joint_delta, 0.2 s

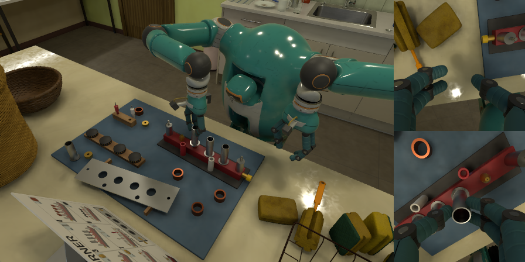R joints 107 31 -69 92 -82 96 13, 419 39 132, 0 -1 -100, -31 -95 1, 16, tips 0 -17 145, 12 16 146, -12 17 146. L joints 126 102 -94 129 -64 91 -37, 319 314 190, 0 0 -100, 3 -100 0, 32, tips 0 25 145, 12 -24 147, -12 -24 147. Torso joints 469. Base. Camera 833 493 683, -50 -54 -67, -75 66 2

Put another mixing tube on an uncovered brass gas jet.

R492499495506492493503486t500511496i500491497m500491497 L500500500500500500500501t500500500i500500500m500500500 B500500500
